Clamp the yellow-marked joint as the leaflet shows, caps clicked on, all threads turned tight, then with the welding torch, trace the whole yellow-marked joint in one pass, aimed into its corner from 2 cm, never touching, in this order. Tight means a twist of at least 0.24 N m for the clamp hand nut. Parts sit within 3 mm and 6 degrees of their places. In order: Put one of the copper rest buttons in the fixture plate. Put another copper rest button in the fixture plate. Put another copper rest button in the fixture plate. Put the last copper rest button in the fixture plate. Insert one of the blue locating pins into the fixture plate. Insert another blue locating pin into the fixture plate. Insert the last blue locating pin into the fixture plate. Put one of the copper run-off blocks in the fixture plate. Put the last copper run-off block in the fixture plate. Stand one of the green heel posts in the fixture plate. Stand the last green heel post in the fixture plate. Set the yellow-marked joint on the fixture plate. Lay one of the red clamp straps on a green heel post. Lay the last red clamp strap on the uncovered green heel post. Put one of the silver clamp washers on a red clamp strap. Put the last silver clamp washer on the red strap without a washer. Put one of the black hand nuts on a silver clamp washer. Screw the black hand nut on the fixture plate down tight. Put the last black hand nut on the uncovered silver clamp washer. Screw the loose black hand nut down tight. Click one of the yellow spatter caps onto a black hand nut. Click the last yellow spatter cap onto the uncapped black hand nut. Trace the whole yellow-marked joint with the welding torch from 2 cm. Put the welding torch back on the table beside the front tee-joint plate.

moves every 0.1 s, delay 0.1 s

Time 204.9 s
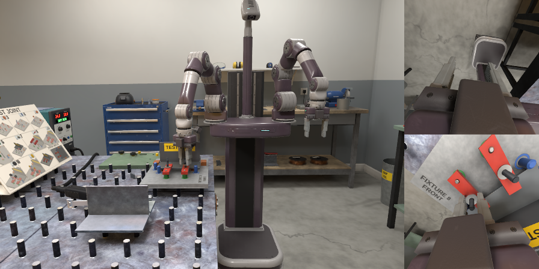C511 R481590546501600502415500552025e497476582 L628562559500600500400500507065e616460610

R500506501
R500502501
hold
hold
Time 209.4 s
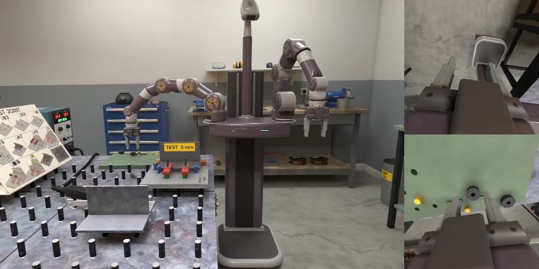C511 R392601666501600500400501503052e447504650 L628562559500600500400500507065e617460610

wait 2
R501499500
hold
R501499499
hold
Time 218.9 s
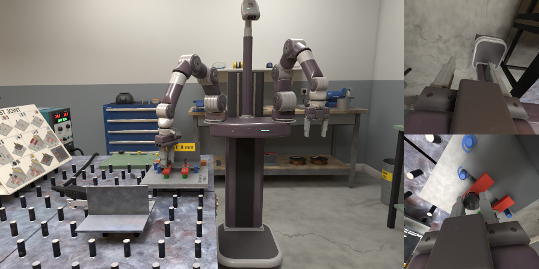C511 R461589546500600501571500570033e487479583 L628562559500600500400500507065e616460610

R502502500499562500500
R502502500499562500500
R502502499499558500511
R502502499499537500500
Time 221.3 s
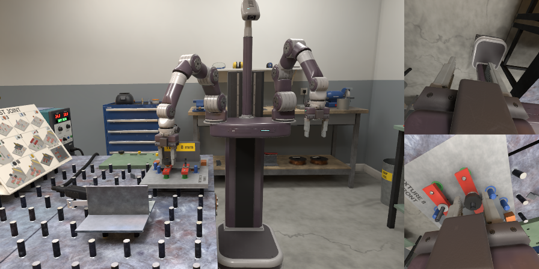C511 R461589545500600500401500513044e487479583 L628562559500600501400500507065e616460610

R500499501500438501500
R500498501500438501500
R501498501501438501500
R501499501501439501500
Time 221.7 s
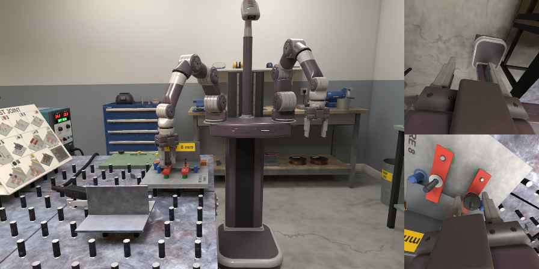C511 R461589545500600500427500431044e487479584 L628562559500600500400500507065e616460610

R500499501500439501500
R500499501500438500500
R500498501500438500500
R500499501500438500500
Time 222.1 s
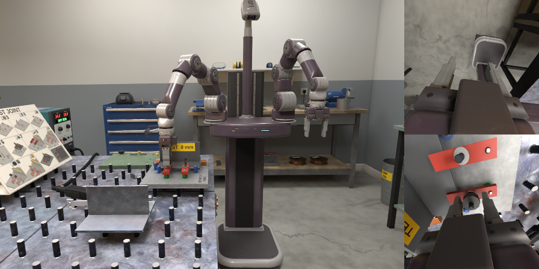C511 R461589545500600500508500400044e487479583 L628562559500600500400500507065e616460610

R500499501500443501478
R501499501500463501500
hold
hold
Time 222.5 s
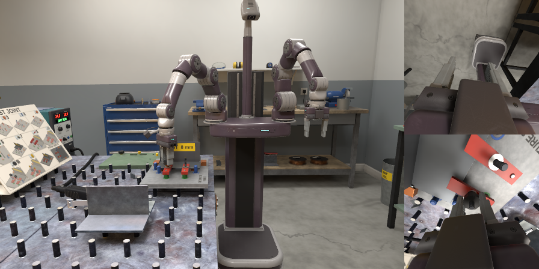C511 R461589546500600501567501426033e487479583 L628562559500600500400500507065e616460610

hold
hold
R501498499499525500500
R501499499499550499500
R501499499499562499500
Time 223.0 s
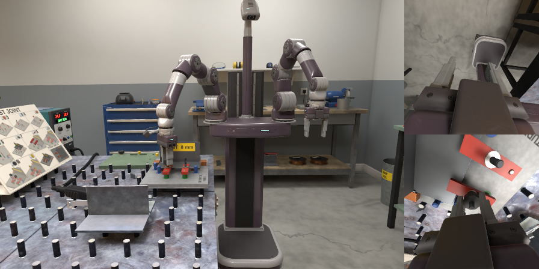C511 R461589546500600501549501413033e487479583 L628562559500600500400500507065e616460610

R501499499499562500500
R501499499499563500500
R501499499499563500500
R501499499498563500500
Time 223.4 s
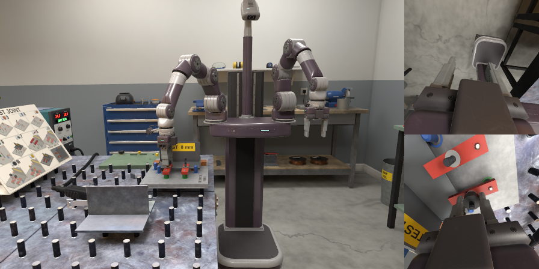C511 R461589546500600501465501406033e487479583 L628562559500600500400500507065e616460610

R501499499498563500500
R501499499499563500500
R501499499499564500500
R501499499499563500500
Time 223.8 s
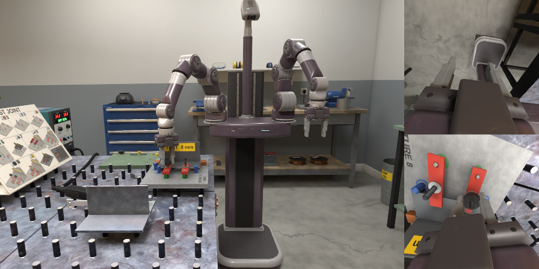C511 R461589546500600501405501468033e487479583 L628562559500600500400500507065e617460610

R501499499499563500500
R501499499499563500500
R501499499499563500500
R501499499499563500500
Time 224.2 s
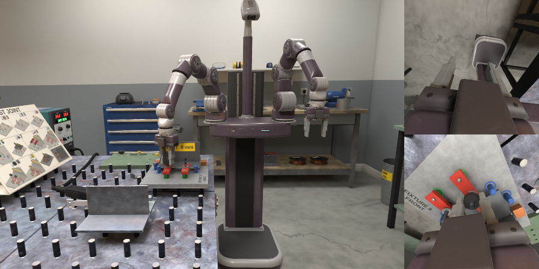C511 R461589546500600501416500554033e487479583 L628562559500600500400500507065e617460610

R501499499499564500500
R501499499499564500500
R501499499499563500500
R501499499499563500500
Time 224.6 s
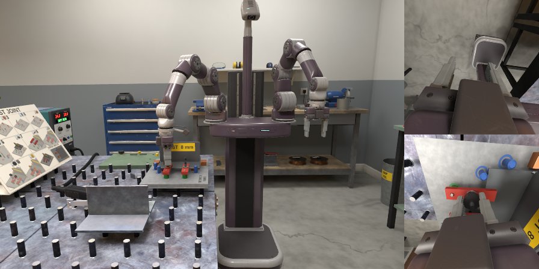C511 R461589546500600501489499599033e487479583 L628562559500600500400500507065e617460610

R501499499499563501500
R501499499499563500500
R501498499499563500500
R501498499499563500500
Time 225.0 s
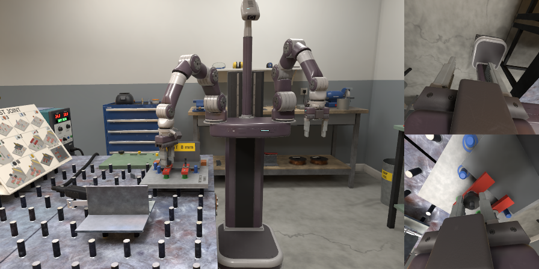C511 R461589546500600501570499572033e487479583 L628562559500600500400500507065e616460610

R501498499499563500500
R501498499499563500500
R501498499499559500511
R501498499499539500500
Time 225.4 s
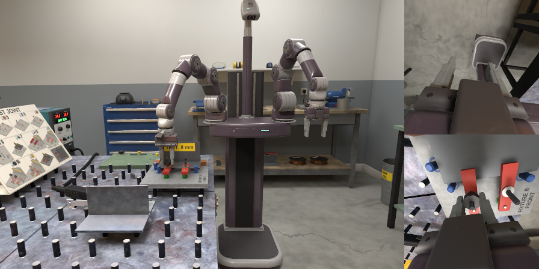C511 R461589546500600501600500492033e486479583 L628562559500600500400500507065e616460610

R501499500
R501500501500503500500
R500499502500497500500
R500499501500476501500
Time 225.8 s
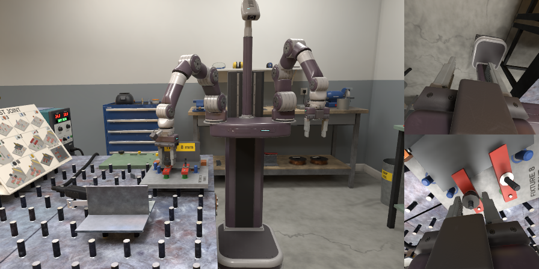C511 R461589545500600501595500469044e487479583 L628562559500600500400500507065e617460610

R500499501500453501500
R501499501500441500500
R501499501500438500500
R500499501500438500500
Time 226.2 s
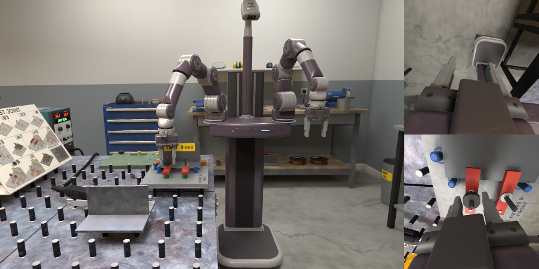C511 R461589545500600500594500533044e487479583 L628562559500600501400500507065e617460610

R500499501500438500500
R500499501500438500500
R501499501500438501500
R501499501500439501500
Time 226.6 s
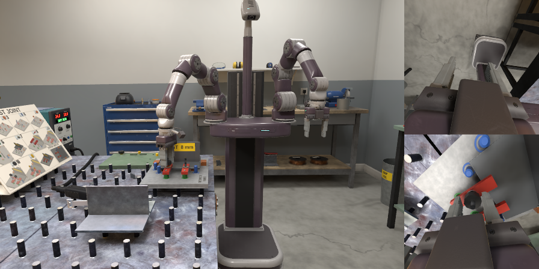C511 R461589545500600500533500594044e487479583 L628562559500600500400500507065e617460610

R501499501500438500500
R500499501501438500500
R500499501500438501500
R500499501500438501500
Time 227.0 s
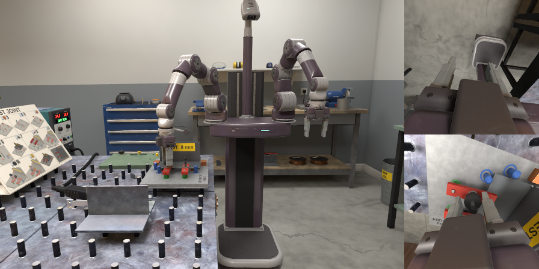C511 R461589545500600500448500585044e487479583 L628562559500600500400500507065e617460610

R501499501500439500500
R501498501501439500500
R500499501501438501500
R500499501500438501500
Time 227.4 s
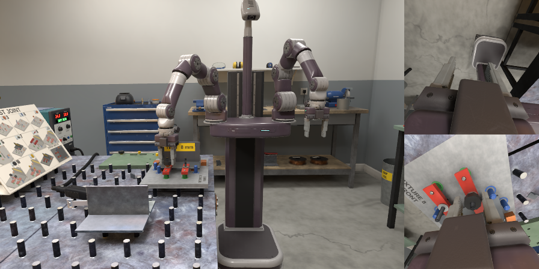C511 R461589545500600500401500513044e487479583 L628562559500600500400500507065e616460610

R501499501500438501500
R501499501500439500500
R501499501500438500500
R500499501500438501500
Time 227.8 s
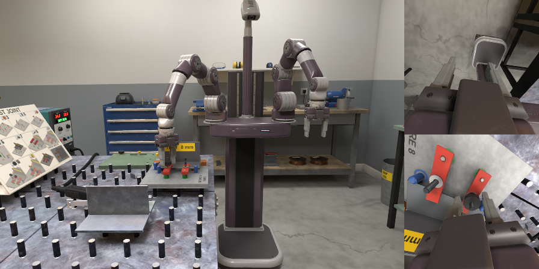C511 R461589545501600500427501432044e487479583 L628562559500600500400500507065e616460610

R500499501500438501500
R500499501500439501500
R500499501500439500500
R501499501500438500500
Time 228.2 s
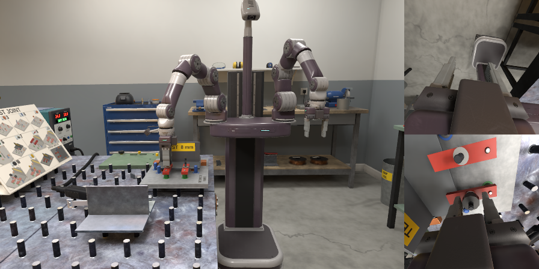C511 R461589545500600500507500400044e487479583 L628562559500600500400500507065e616460610

R501499501500442501478
R500499501500463501500
hold
R500498499499498500500
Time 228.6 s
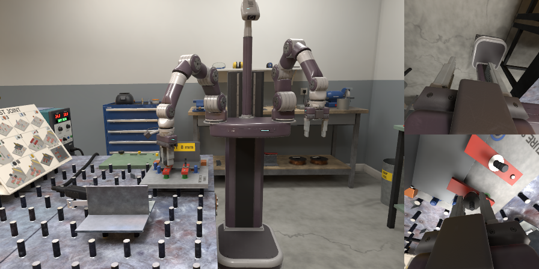C511 R461589546500600501567500426033e487479583 L628562559500600500400500507065e616460610

hold
hold
hold
R500499498499525500500
R500499498499550500500
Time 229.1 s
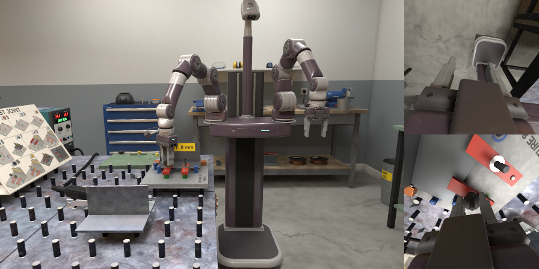C511 R461589546500600501568500426033e487479583 L628562559500600500400500507065e616460610

R500499498499562500500
R500499499499563500500
R500499499499563500500
R500499499499563500500
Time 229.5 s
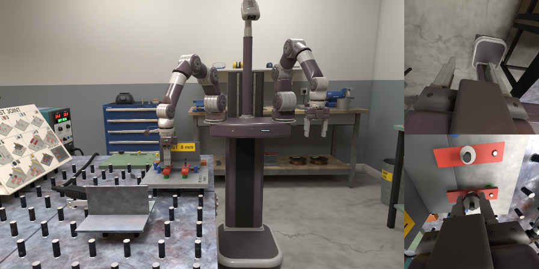C511 R461589546500600501497501400033e487479583 L628562559500600500400500507065e617460610

R500499499499563500500
R500499499499563500500
R500499500498563500500
R500499500498563500500
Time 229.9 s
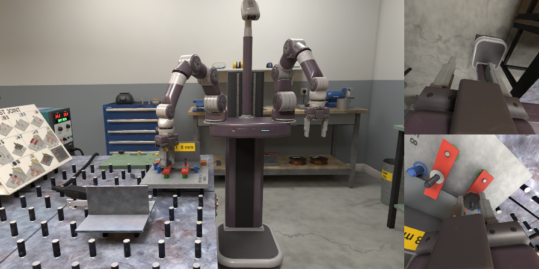C511 R461589546500600501420501439033e486479583 L628562559500600500400500507065e617460610

R501499500499563500500
R501499500499562500500
R501499500499562500500
R501499500499562500500
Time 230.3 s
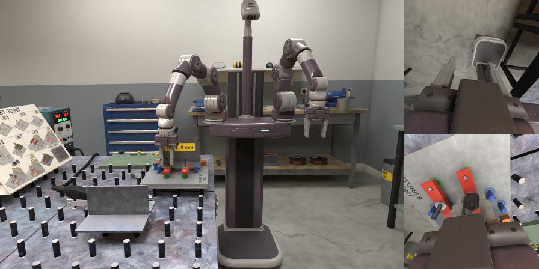C511 R461589546500600500403500525033e487479583 L628562559500600500400500507065e616460610

R501499500499561499500
R502499500499561499500
R502499500499562500500
R502499500499562500500
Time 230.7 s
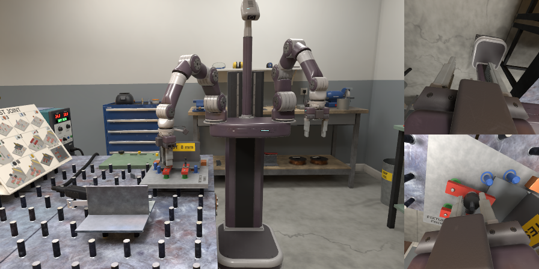C511 R461589546500600501458499591033e486479583 L628562559500600500400500507065e616460610

R502499499499562500500
R502499499498562500500
R502499499498562500500
R502499499498562500500
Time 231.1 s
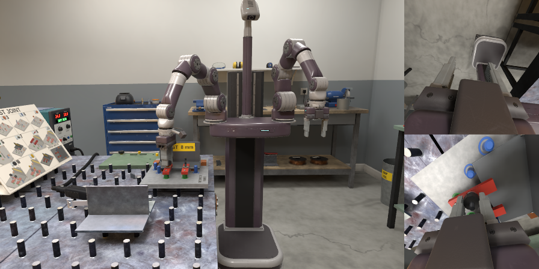C511 R461589546500600501544499590033e486479583 L628562559500600500400500507065e616460610

R502499499499562500500
R502499498499561500500
R501499498499561500500
R501499498499558500511
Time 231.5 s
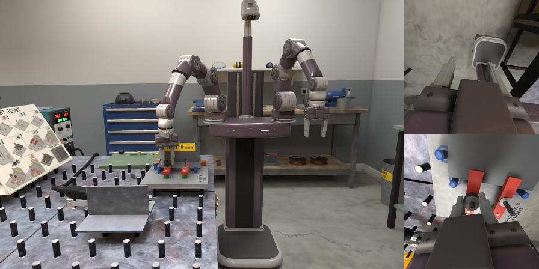C511 R461589546500600501597499523033e486479583 L628562559500600500400500507065e616460610

R501499498499538500500
hold
hold
R500498502499496501500
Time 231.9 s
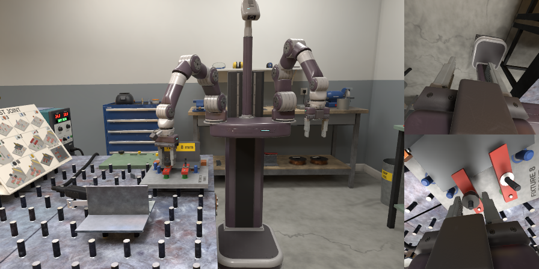C511 R461589545501600501595500468044e486479583 L628562559500600501400500507065e617460610

R500498501500475501500
R501499501500453500500
R501499501500441500500
R500499501500438500500
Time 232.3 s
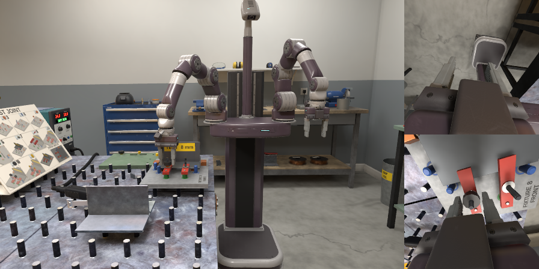C511 R461589545500600500600500501044e487479583 L628562559500600500400500507065e617460610

R500499501500438501500
R500499501500438501500
R501499501500438500500
R501499501501438500500
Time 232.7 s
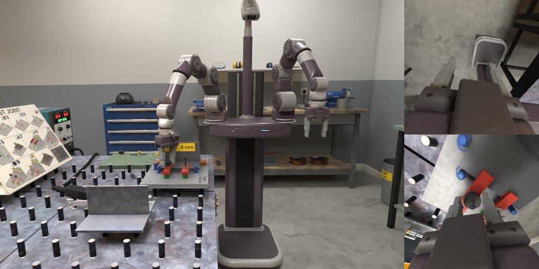C511 R461589545499600500562500578044e487479583 L628562559500600500400500507065e616460610

R500499501501439500500
R500499501500438500500
R500499501500438500500
R501499501500438501500
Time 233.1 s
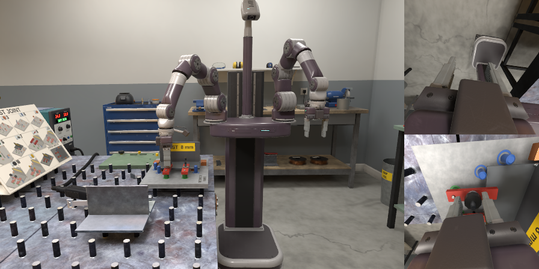C511 R461589545500600500478500598044e486479583 L628562559500600501400500507065e616460610

R501499501500439501500
R501499501500439501500
R500499501500439500500
R500499501501438500500
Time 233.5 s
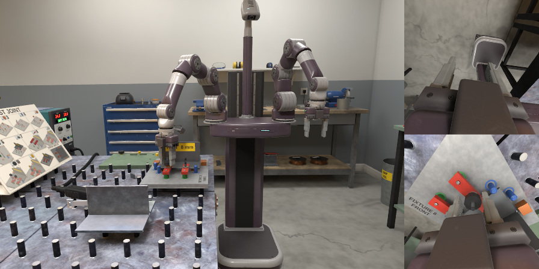C511 R461589545500600500411500545044e487479583 L628562559500600501400500507065e616460610

R500499501501438501500
R501499501500438501500
R501499501500438500500
R501499501500438500500
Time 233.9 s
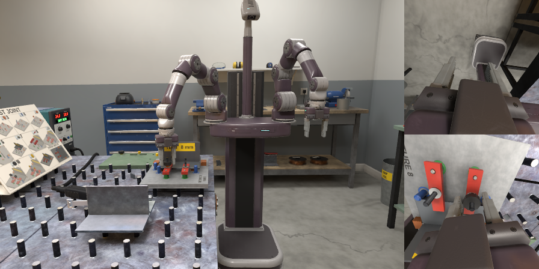C511 R461589545500600500409500459044e486479583 L628562559500600501400500507065e616460610

R500499501500439501500
R500499501500439501500
R501499501500438501500
R501499501500438500500
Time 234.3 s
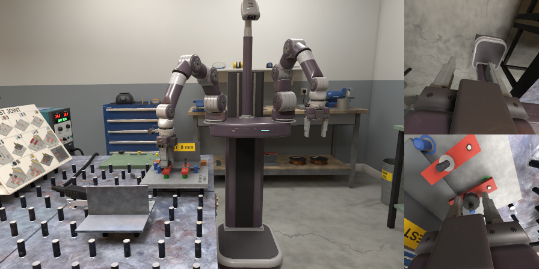C511 R461589545500600500474500403044e486479583 L628562559500600500400500507065e617460610

R500499501500438500500
R500499501500442501478
R500499501500463501500
R501499499499486500500
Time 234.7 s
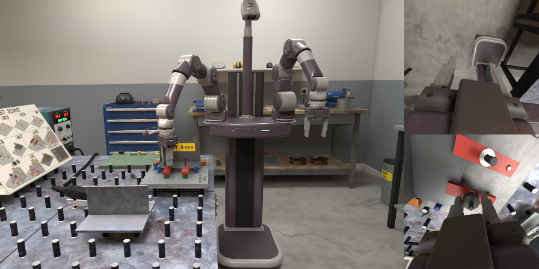C511 R461589546500600501558500418034e486479583 L628562559500600500400500507065e616460610

hold
hold
hold
R501499499499525500500
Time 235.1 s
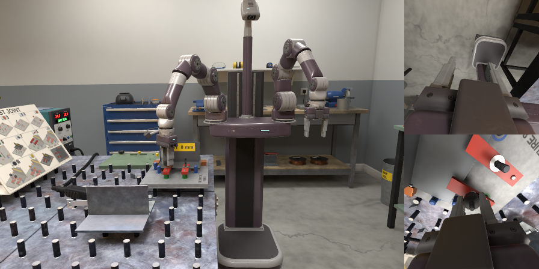C511 R461589546500600501568500426033e486479583 L628562559500600500400500507065e616460610

R501499499499550500500
R501499499499562499500
R501499499499563499500
R501499499499563500500
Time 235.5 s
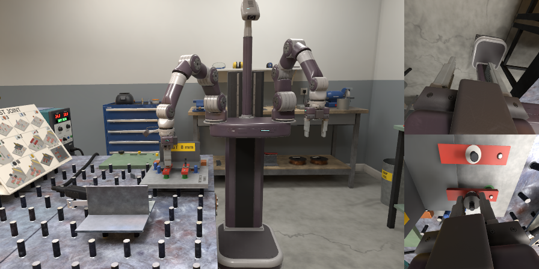C511 R461589546500600501508501400033e486479583 L628562559500600500400500507065e616460610

R501499499499563500500
R501499499499563500500
R501499499499563500500
R501499499498563500500
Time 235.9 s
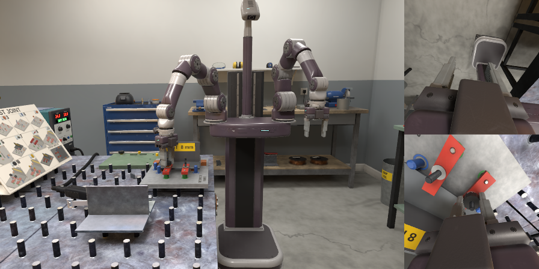C511 R461589546500600501428501431033e486479583 L628562559500600500400500507065e616460610

R501499499498563500500
R501499499499563500500
R501499499499563500500
R501499499499563500500
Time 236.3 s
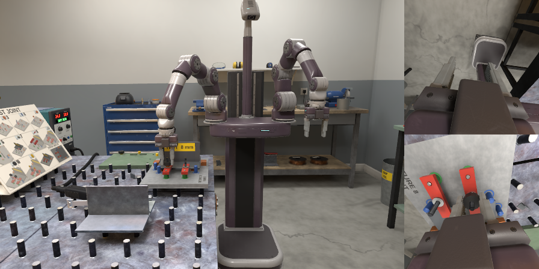C511 R461589546500600501401500512033e486479583 L628562559500600500400500507065e616460610

R501499499499563500500
R501499499499563500500
R501499499499564500500
R501499499499564500500
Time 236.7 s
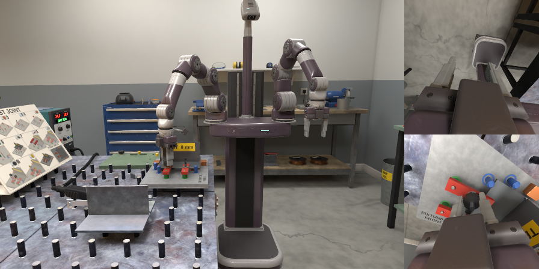C511 R461589546500600501447499585033e486479583 L628562559500600500400500507065e616460610

R501499499499563500500
R501499499499563500500
R501499499499563500500
R501499499499563501500
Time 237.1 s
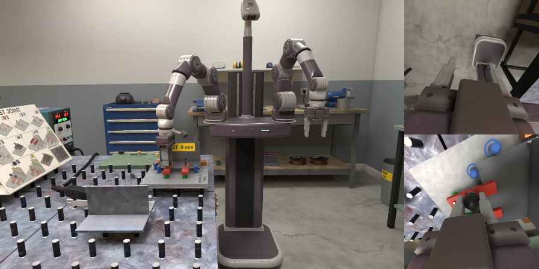C511 R461589546500600501533499594033e486479583 L628562559500600500400500507065e616460610

R501499499499563501500
R501499499499563501500
R501499499499563500500
R501499499499563500500
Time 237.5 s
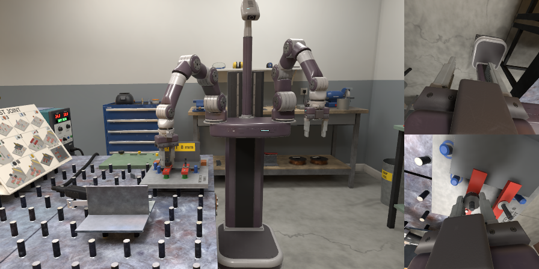C511 R461589546500600501594499535033e486479583 L628562559500600500400500507065e616460610

R501499499499559501511
R501499499499539501500
R501499500499516500500
hold
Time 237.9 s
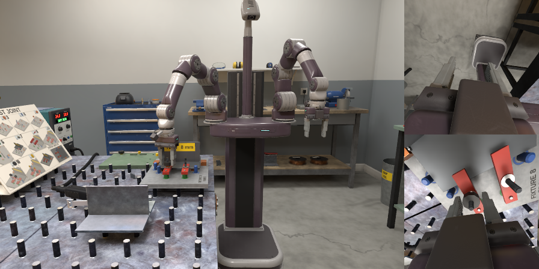C511 R461590545500600501595500469044e486479583 L628562559500600501400500507065e617460610

R500499501500496500500
R501499501500476501500
R501499501500453501500
R501499501500441500500
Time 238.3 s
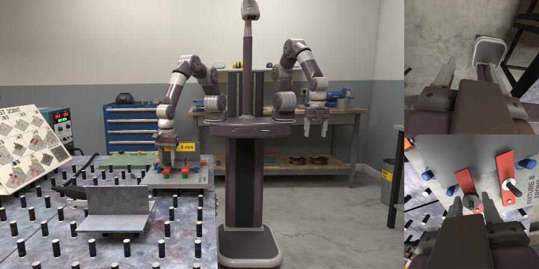C511 R461590545500600500600500490044e486479583 L628562559500600500400500507065e617460610

R500499501500438500500
R500499501500438500500
R500499501500438500500
R500498501500439501500
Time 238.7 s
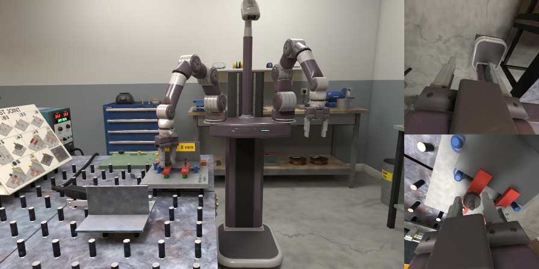C511 R461590545500600500570500571044e486479583 L628562559500600500400500507065e617460610

R500499501500439501500
R501499501501438501500
R501499501501438500500
R501499501500438500500
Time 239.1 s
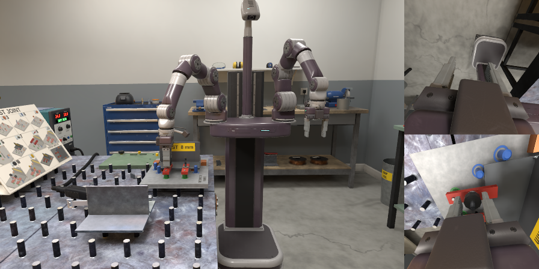C511 R461589545499600500489500599044e487479583 L628562559500600500400500507065e616460610

R500499501500438500500
R500499501500439501500
R500499501500439501500
R501499501501438501500
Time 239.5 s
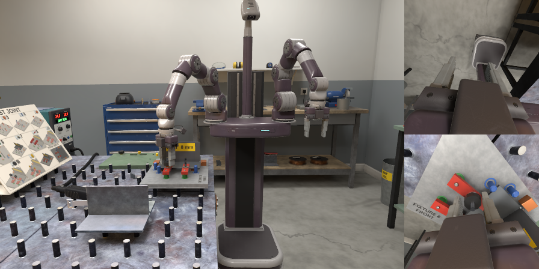C511 R461590545500600499416500555044e486479583 L628562559500600500400500507065e616460610

R501499501501438501500
R501499500500438500500
R500499501500438500500
R500499501500439501500
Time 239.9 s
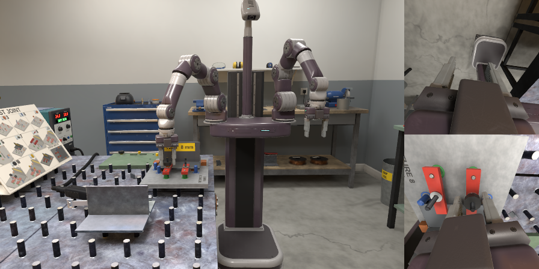C511 R461589545500600500405500469044e486479583 L628562559500600501400500507065e616460610

R500499501500439501500
R501499501500438501500
R500499501500438501500
R501499501501438501500
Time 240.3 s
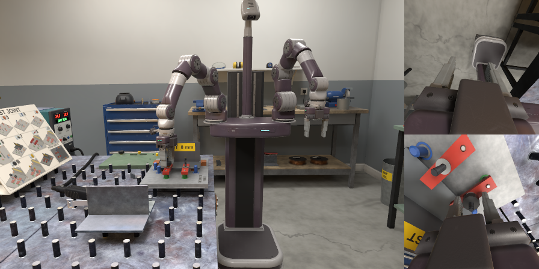C511 R461590545500600500464500407044e486479583 L628562559500600500400500507065e616460610

R500498501501439500500
R500499501500439500500
R500499501500442500478
R501499501500463501500
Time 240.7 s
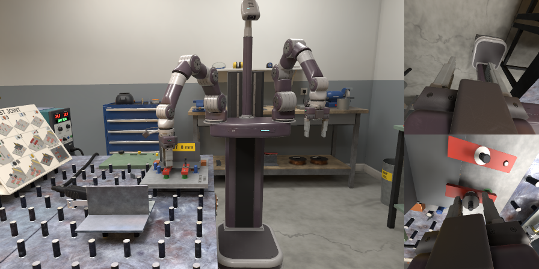C511 R461590545501600500549500413044e486479583 L628562559500600500400500507065e617460610

R501499500499486500500
R501499499499498500500
hold
hold
R501499499499524500500
